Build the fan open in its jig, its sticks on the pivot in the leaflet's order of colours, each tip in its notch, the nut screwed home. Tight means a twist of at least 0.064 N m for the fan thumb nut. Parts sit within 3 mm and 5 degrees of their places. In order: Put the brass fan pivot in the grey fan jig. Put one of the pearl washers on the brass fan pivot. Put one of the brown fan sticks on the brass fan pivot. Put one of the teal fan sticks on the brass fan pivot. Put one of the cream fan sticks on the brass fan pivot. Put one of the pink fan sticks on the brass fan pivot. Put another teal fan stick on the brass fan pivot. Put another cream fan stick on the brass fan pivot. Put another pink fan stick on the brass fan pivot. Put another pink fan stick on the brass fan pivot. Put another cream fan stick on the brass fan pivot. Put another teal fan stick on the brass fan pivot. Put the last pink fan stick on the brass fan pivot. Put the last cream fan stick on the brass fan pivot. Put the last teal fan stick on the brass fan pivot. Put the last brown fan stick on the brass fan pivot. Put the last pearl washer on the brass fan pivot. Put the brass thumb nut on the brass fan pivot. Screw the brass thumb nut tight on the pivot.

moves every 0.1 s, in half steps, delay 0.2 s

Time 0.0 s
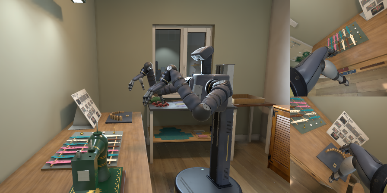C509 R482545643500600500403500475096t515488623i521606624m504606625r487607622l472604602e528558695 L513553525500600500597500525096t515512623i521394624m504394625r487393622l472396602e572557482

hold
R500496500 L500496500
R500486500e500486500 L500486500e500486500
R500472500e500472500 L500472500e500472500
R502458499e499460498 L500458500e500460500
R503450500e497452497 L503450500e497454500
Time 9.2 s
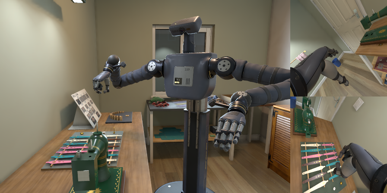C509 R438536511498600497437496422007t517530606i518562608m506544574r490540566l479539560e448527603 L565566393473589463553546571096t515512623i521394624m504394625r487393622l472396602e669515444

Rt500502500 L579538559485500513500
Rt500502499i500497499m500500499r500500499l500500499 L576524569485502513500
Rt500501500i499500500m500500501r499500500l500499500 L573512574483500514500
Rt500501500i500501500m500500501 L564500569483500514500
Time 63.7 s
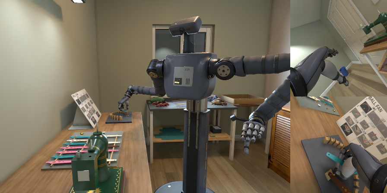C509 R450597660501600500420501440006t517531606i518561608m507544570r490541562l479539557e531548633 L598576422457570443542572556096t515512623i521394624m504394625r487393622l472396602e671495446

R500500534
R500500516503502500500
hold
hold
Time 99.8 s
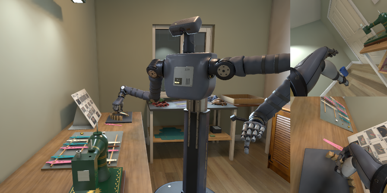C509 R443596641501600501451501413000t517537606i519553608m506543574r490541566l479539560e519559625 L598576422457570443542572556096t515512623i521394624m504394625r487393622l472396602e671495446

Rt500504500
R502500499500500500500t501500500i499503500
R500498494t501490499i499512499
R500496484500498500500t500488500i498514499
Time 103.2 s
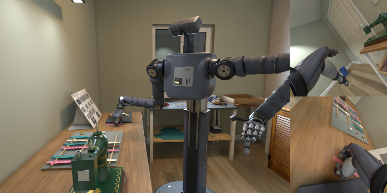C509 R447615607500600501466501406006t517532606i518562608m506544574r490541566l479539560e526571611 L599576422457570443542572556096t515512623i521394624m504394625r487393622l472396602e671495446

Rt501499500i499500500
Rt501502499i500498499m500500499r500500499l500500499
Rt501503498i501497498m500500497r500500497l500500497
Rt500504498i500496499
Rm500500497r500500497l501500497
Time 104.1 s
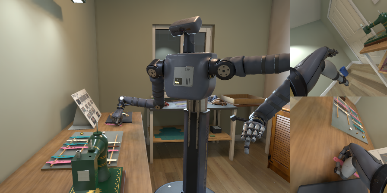C509 R447615607500600501466501406004t518533607i518559608m506544569r490541561l479540555e526571611 L599576422457570443542572556096t515512623i521394624m504394625r487393622l472396602e671495446

R501498473i501496498m500500497r499501498l500500498
R501498476
R500498482
Rm500501499r500501499l500501499
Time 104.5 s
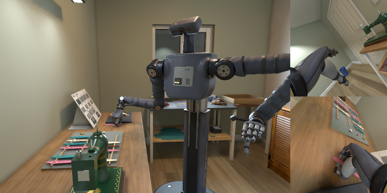C509 R447615602500600501466501406003t518533606i518559608m506544566r490541559l479540553e527571609 L598576422457570443542572556096t515512623i521394624m504394625r487393622l472396602e671495446

hold
hold
Rt500501499i500498499
Rt501500500i500499500m500499500l500499500
Rt500498500i500502500
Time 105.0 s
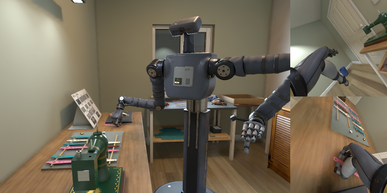C509 R447614601500600501466501406004t518533606i518559608m506545565r490542558l478541552e528572609 L598576422457570443542572556096t515512623i521394624m504394625r487393622l472396602e671495446

Rt500497500i500503500
Rt499494502i499506500m500500501r500499501l500500501
Rt499493501i499508500m500500505r500499505l500500503
Rm500500506r500499504l501499503
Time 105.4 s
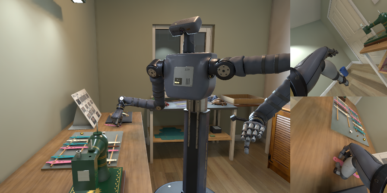C509 R447614601500600501466501406007t518531606i518562608m506544565r490542558l478540552e528572609 L598576422457570443542572556096t515512623i521394624m504394625r487393622l472396602e671495446

Rt500498499m500500506l501500502
Rm500500505r500500502l501499503
Rl501499503
Rr500500502
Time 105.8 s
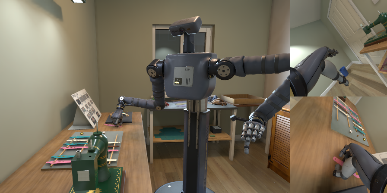C509 R447614601500600501466501406016t517525607i517569608m506544571r490541562l479540555e528572609 L598576422457570443542572556096t515512623i521394624m504394625r487393622l472396602e671495446

Rr500500502l500500502
R500494500r500500502
R500484500
R491476502r500499501
R474470509
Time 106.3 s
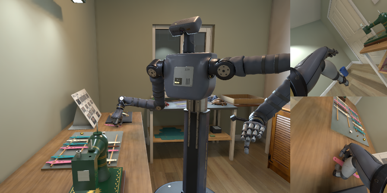C509 R447614601500600501466501406016t517525607i517569608m506543574r490541565l479539559e528572609 L598576422457570443542572556096t515512623i521394624m504394625r487393622l472396602e671495446

R466474513
R471488512
R481496508
hold
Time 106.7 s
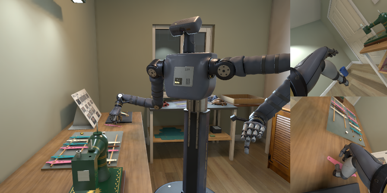C509 R443608602500600501466501406016t517525607i517569608m506544574r490540566l479539559e523570612 L599576422457570443542572556096t515512623i521394624m504394625r487393622l472396602e671495446

hold
R500500500
hold
R500504500
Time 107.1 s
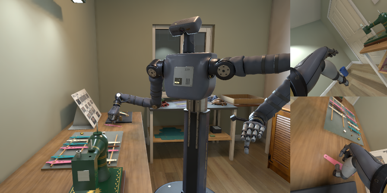C509 R440608603500600501466501406016t517525607i517569608m506544574r490540566l479539559e520570612 L598576422457570443542572556096t515512623i521394624m504394625r487393622l472396602e671495446

R500512500500502500500
R500520500
R500528500500504500500
R500528500500504500500
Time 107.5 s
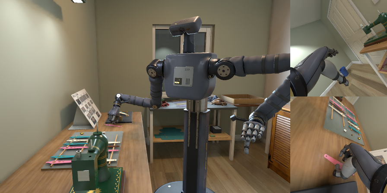C509 R440610604500600501465501406016t517525607i517569608m506544574r490540566l479539559e521570612 L598576422457570443542572556096t515512623i521394624m504394625r487393622l472396602e671495446

R500524500500504500500
R500516500
hold
hold
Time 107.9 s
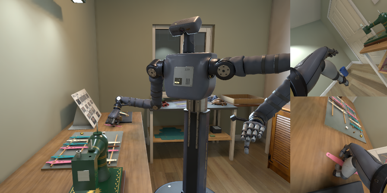C509 R440615604501600501463501407016t517525607i517569608m506544574r490540566l479539559e521571610 L598576422457570443542572556096t515512623i521394624m504394625r487393622l472396602e671495446

Ri499501501
hold
Rt500505500i500496501
hold
Ri500496501
Rt500502500i500496501
Rt500502500i500496501
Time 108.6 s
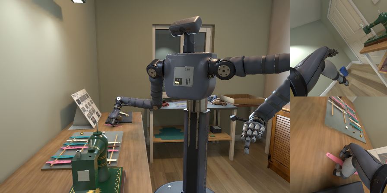C509 R440615603500600501463501407011t517528607i517566607m506543574r490540566l479539559e521571610 L599576422457570443542572556096t515512623i521394624m504394625r487393622l472396602e671495446

Ri500496501
Rt500503500i500495501
Rt500499499i500499500
Rt501502498i501497498m500500498r500501498l500501499
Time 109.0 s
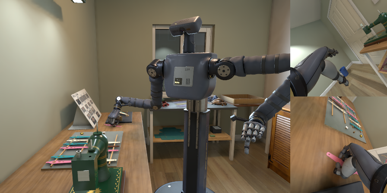C509 R440615603500600501463501407007t517531607i518562608m506543574r490540566l479539559e521571610 L599576422457570443542572556096t515512623i521394624m504394625r487393622l472396602e671495446

Rt501503498m500500497r500500497l501500497
Rt501504499m500500497r500500497l501500497
Ri500496499m500500497r500500497l501500497
R500500500m500500497r500500497
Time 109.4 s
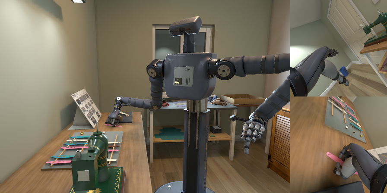C509 R440615603500600501463501407006t518531606i518562607m506544571r490540564l479539557e521571610 L599576422457570443542572556096t515512623i521394624m504394625r487393622l472396602e671495446

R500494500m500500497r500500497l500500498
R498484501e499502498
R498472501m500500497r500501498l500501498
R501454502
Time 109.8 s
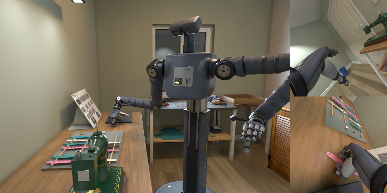C509 R440614604501600501463501407006t518531607i518561608m506544568r490540560l479539554e521571610 L598576422457570443542572556096t515512623i521394624m504394625r487393622l472396602e671495446

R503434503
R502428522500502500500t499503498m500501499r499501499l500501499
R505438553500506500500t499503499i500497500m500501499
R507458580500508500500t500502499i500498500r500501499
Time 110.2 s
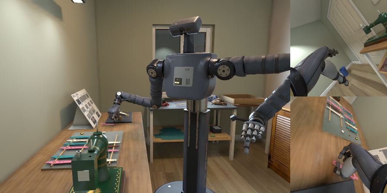C509 R440603604500600501463501407003t518533606i519558606m506544565r490541559l479540553e521570612 L598576422457570443542572556096t515512623i521394624m504394625r487393622l472396602e671495446

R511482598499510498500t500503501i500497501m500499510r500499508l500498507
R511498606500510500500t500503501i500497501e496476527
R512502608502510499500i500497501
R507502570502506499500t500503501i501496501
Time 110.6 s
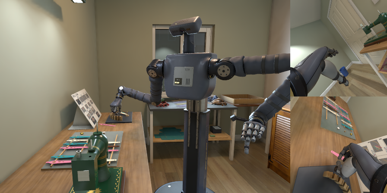C509 R442595622500600501457501410000t518536605i519556607m507543570r490541562l479539556e521565620 L598576422457570443542572556096t515512623i521394624m504394625r487393622l472396602e671495446

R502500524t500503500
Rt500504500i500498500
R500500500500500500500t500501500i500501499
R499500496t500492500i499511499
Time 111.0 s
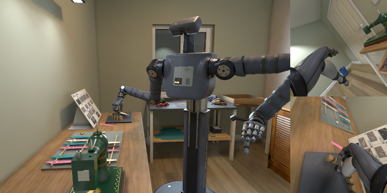C509 R443595634501600501453501411000t518539606i520552609m507543575r490540566l478539559e520561624 L598576422457570443542572556096t515512623i521394624m504394625r487393622l472396602e671495446

R497500487t500487500i498514499
R492502472500498500500i498512500
R487506456500496500500
R483512436500494500500
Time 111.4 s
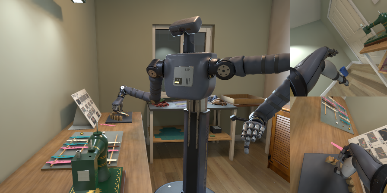C509 R443596633501600501454501411008t518531607i518564608m507543575r490540566l478539559e520561623 L598576422457570443542572556096t515512623i521394624m504394625r487393622l472396602e671495446

R478514421500492500500
R476516416500492500500
R476518416500494500500
R482528429500494500500
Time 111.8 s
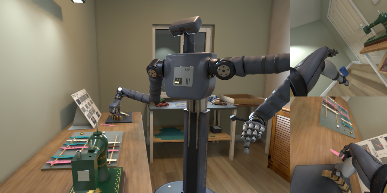C509 R439598618501600501458501409013t518527607i517567608m507543575r490540566l478539559e518565619 L598576422457570443542572556096t515512623i521394624m504394625r487393622l472396602e671495446

R489540452
R494538477
R498528491
R500516497
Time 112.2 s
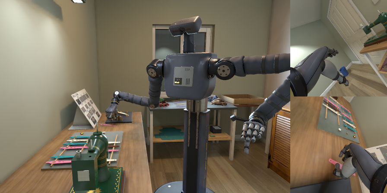C509 R435605605501600501461502408013t518527607i517567608m507543575r490541566l478539559e516569614 L598576422457570443542572556096t515512623i521394624m504394625r487393622l472396602e671495446

R500506500
hold
hold
R500500500500498500500
hold
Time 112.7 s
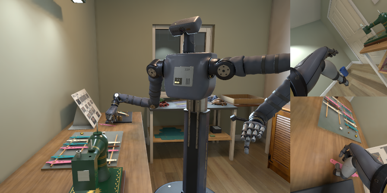C509 R435608604501600501461501408013t518527607i517567608m507543575r490541566l478539559e517570613 L598576422457570443542572556096t515512623i521394624m504394625r487393622l472396602e671495446

R500504500
R500512500
R501522502
R500528503e500508487
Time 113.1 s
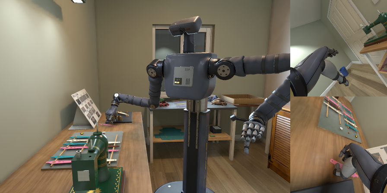C509 R435608604501600501462501408013t518527607i517567608m507543575r490541566l478539559e516570613 L598576422457570443542572556096t515512623i521394624m504394625r487393622l472396602e671495446

R498528501
R500522500
R500514500
R500506500
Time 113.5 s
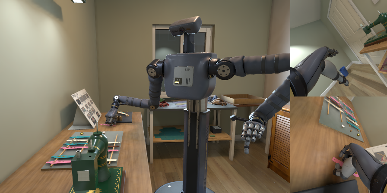C509 R435614605501600501462501408013t518527607i517567608m507543575r490541566l478539559e516571611 L598576422457570443542572556096t515512623i521394624m504394625r487393622l472396602e671495446

hold
hold
Rt500505500i501496501
hold
Ri500496501
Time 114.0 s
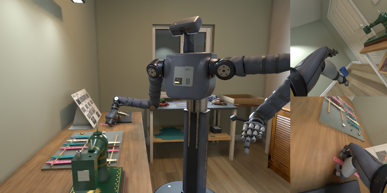C509 R435615604501600501462501408013t518527607i517567607m507543575r490541566l478539559e516571611 L599576422457570443542572556096t515512623i521394624m504394625r487393622l472396602e671495446

Rt500502500i500496501
Ri500496501
Rt500502500i501495501
Rt500503500i501495500
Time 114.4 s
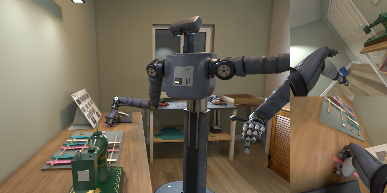C509 R435615604501600501462501408006t518532607i518563607m507543575r490541566l478539559e516571610 L599576422457570443542572556096t515512623i521394624m504394625r487393622l472396602e671495446

Rt500502500i500498500
Rt500501499i500498499m500500499r500500499
Rt500503497i500496498m500500497r500500497l501501498
hold
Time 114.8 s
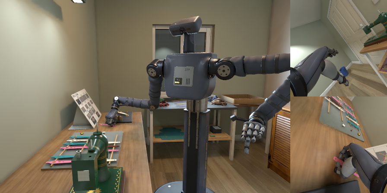C509 R435615604500600501462501408003t518533607i518560608m507543575r490541566l478539559e516571610 L599576422457570443542572556096t515512623i521394624m504394625r487393622l472396602e671495446

Rm500500497r500500497l501501497
R503504500m500500497r500500497
R509500498m500500497l500500498
R516498491m500500497r500500497l500500498
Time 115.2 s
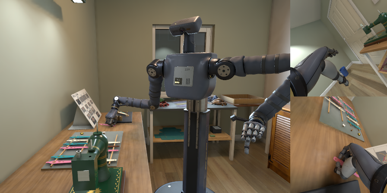C509 R435615604500600501462501408003t517533606i518559607m507543571r490541563l479540556e516571610 L599576422457570443542572556096t515512623i521394624m504394625r487393622l472396602e671495446

R527498482
R533500477m500500497r500501497l500501498
R529500478
R521500485
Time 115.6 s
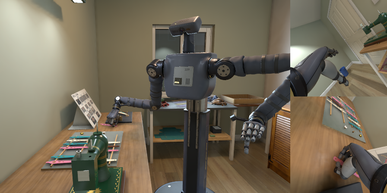C509 R439615602501600501462501408003t518533606i518560608m507544568r490541560l479540554e520572610 L598576422457570443542572556096t515512623i521394624m504394625r487393622l472396602e671495446

R510500494i501495498m500501498r500501499l500500499
hold
hold
Rt500502499i500497498
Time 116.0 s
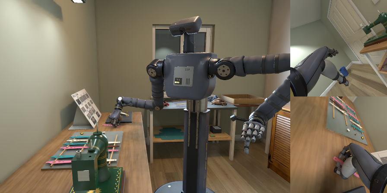C509 R443615599501600501462501408004t518533606i518560608m507544565r490542558l478541553e525572608 L598576422457570443542572556096t515512623i521394624m504394625r487393622l472396602e671495446

Rt500501500i500499500
Rt500499500i500501500m500500501
Rt500497501i500503500
Rt500496500i500504500
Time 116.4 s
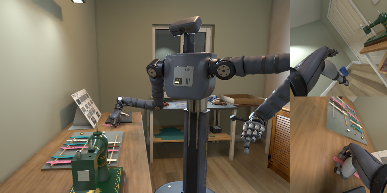C509 R443615599501600501462501408004t518533607i518559608m507545564r490542557l478541552e525572608 L598576422457570443542572556096t515512623i521394624m504394625r487393622l472396602e671495446

Rt500492500i499510500m500499504r500498503l500500502
Rm500499506r500497504l500499503
Rt499495500m500500506r500499506
Ri499503500m500500505l501498503
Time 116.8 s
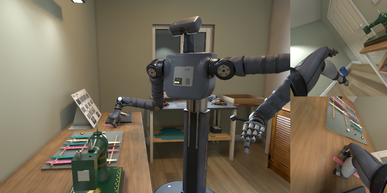C509 R443615599501600501462501408014t518526607i518567608m507544567r490541559l478541553e525572608 L598576422457570443542572556096t515512623i521394624m504394625r487393622l472396602e671495446

Rr500501503l501499503
Ri499502499r500500502l501499503
Rm500500501r500500502
R500498500i500500499l500500502
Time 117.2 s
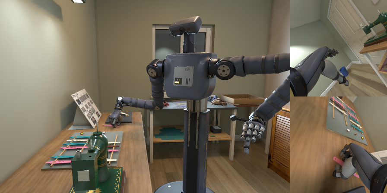C509 R443615599501600501462501408019t517523607i517571608m507543573r490540565l479539558e525572608 L598576422457570443542572556096t515512623i521394624m504394625r487393622l472396602e671495446

R500490500i500499501
R496480501i500499501
R484474506
R469472513
R456480519
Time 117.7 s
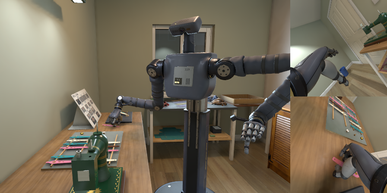C509 R443613599501600501462501408019t517523607i517571608m507544574r490540566l479539560e524572609 L598576422457570443542572556096t515512623i521394624m504394625r487393622l472396602e671495446

R451492520
R460496515
R475496508
R490498503
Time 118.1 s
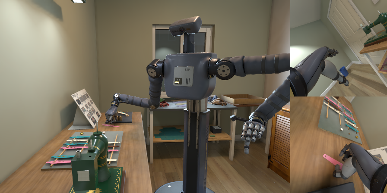C509 R434608603501600501462501408019t517523607i517571608m507544574r490540566l479539560e516570612 L598576422457570443542572556096t515512623i521394624m504394625r487393622l472396602e671495446

hold
hold
R500502500
R500508500
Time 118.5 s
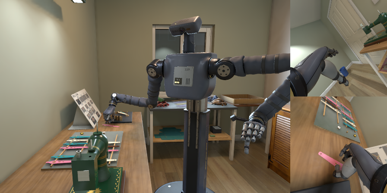C509 R431608604501600501462501408019t517523607i517571608m507544574r490540566l479539560e512569613 L599576422457570443542572556096t515512623i521394624m504394625r487393622l472396602e671495446

R501516502
R501524502500502500500
R501528502501504502500e504510486
R500526503
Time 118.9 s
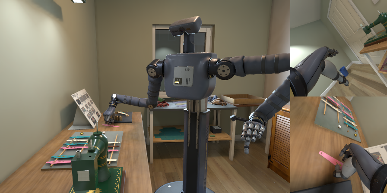C509 R431610604501600501462501408019t517523607i517571608m507544574r490540566l479539560e513569613 L598576422457570443542572556096t515512623i521394624m504394625r487393622l472396602e671495446

R498520501500502500500
R500510500
hold
hold
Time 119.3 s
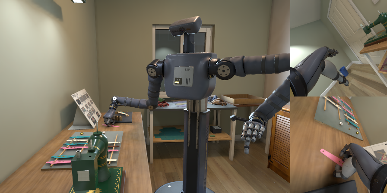C509 R431615604501600501460501408019t517523607i517570607m507544574r490540566l479539560e513571611 L599576422457570443542572556096t515512623i521394624m504394625r487393622l472396602e671495446

Rt501505500i501496501
hold
Ri501496501
Ri500496501
Rt500501500i500496501
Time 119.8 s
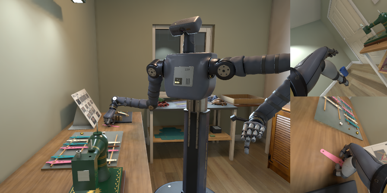C509 R431615604500600501460501408013t517527607i518567607m507544574r490540566l479539560e513571610 L599576422457570443542572556096t515512623i521394624m504394625r487393622l472396602e671495446

Rt500502500i500496501
Rt500503500i500496501
Rt500504500i500495501
Rt500501498i500498499
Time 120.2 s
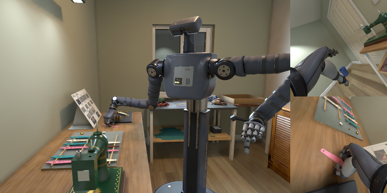C509 R431615604500600501460501408009t517529607i518563607m507544574r490540566l479539560e513571610 L599576422457570443542572556096t515512623i521394624m504394625r487393622l472396602e671495446

Rt501503498i501497498m500500497r500500497l501501498
hold
Rt500505498i500496499m500500497r500500497l501500497
Rt500504498m500500497r500500497l500500498
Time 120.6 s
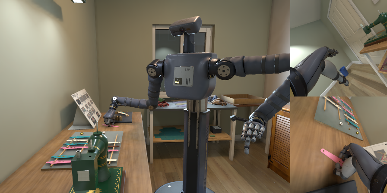C509 R431615604500600501460501408009t518529607i518563607m507544572r490540564l479539558e513571610 L599576422457570443542572556096t515512623i521394624m504394625r487393622l472396602e671495446

hold
R498502501m500500497r500500497l500500498
R500498503
R501492502i501495498m500500497r500501497l500501498
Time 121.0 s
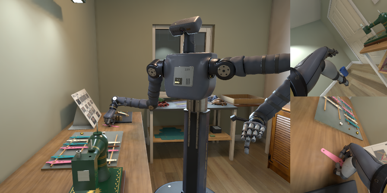C509 R431615604500600501460501408009t518529607i518563607m507544569r490540561l479539556e513571610 L599576422457570443542572556096t515512623i521394624m504394625r487393622l472396602e671495446

R500486500
R500478500
R500470500m500501498r499501499l500501498
R500470500
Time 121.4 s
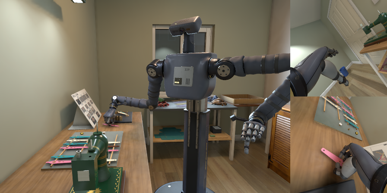C509 R431613604501600501460501409009t518530607i518563608m507544566r490541558l479540554e513571611 L598576422457570443542572556096t515512623i521394624m504394625r487393622l472396602e671495446

R500476500
R500486500
hold
hold
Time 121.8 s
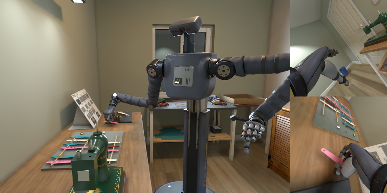C509 R431607604501600501460502408009t518530607i518563608m507545564r490542557l478541552e513570612 L598576422457570443542572556096t515512623i521394624m504394625r487393622l472396602e671495446

hold
R500488500
R500476503
R502458512
R505446527500502500500
